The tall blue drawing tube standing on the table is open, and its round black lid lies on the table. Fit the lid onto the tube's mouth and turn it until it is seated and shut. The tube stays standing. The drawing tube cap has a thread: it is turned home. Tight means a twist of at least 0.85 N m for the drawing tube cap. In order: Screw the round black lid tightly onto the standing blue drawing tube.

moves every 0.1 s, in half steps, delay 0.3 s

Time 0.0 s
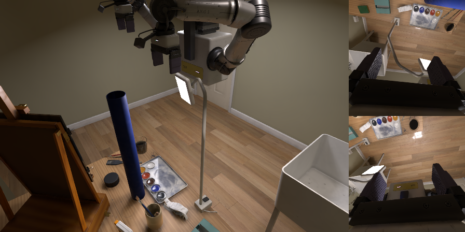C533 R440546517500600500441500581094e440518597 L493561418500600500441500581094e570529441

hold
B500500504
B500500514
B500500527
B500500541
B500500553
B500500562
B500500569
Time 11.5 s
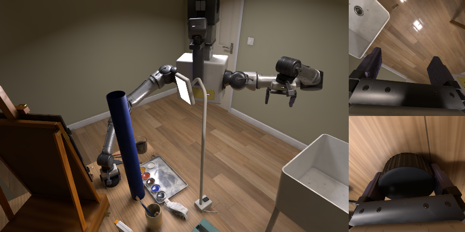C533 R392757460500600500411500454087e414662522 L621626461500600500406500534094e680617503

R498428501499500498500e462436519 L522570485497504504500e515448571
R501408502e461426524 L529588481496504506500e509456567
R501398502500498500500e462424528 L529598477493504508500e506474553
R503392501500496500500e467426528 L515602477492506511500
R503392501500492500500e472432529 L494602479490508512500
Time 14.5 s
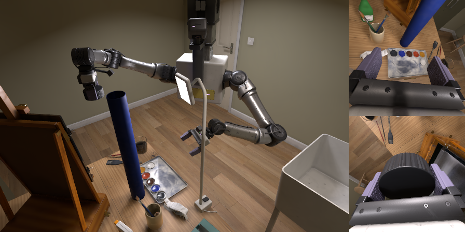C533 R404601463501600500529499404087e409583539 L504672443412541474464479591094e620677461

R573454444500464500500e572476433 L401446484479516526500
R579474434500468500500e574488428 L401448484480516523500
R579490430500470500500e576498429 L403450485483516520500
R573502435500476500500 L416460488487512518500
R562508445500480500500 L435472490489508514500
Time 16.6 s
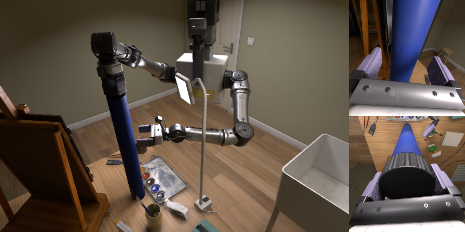C533 R438588436500600500574500433087e441576510 L450649437400499493493500600094e576661450

L455500495
L465500497501500497500
L472500498
L481500498
L490500498
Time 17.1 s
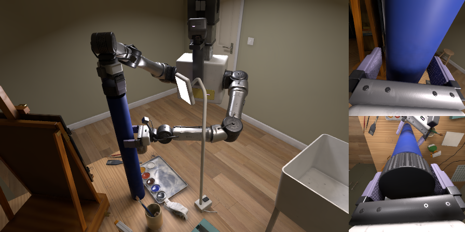C533 R438588436500600500574500433087e441576510 L436649436400500493493500600094e563653451

L496500500
hold
hold
L500500500500500500460
L500500500500500500460
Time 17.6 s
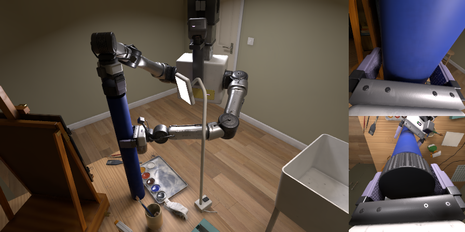C533 R438588436500600500574500433087e441576510 L433649435400501493493500600094e560650451

L500500500500500500460
hold
L500500500500500500460
L500500500500500500460
L500500500500500500490
L500500500500500500490
L500500500500500500490
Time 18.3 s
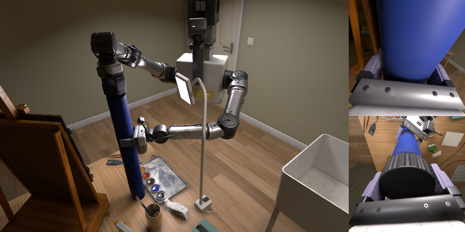C533 R438588436500600500574500433087e441576510 L433649436400501493493500600080e560650451

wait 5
R500502500
R500506500
R500510500
R500510500
R500510500
R500512500
R499512498
R500512500
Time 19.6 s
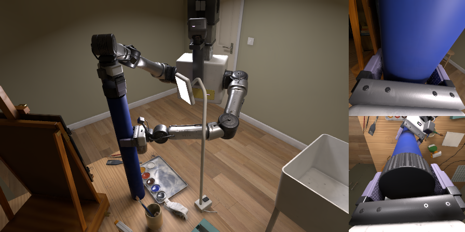C533 R438590436500600500574500433087e439577511 L433649436400501493493500600080e560650451

R500510500
R498510501499500498500e493498508
R500512500
R500510500
R502510499
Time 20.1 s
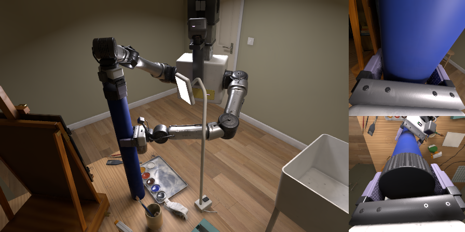C533 R438593436500600500574500433087e437578512 L433649436400501493493500600080e560650451

R500510500
R500512500
R500512500
R500512500
R500510500
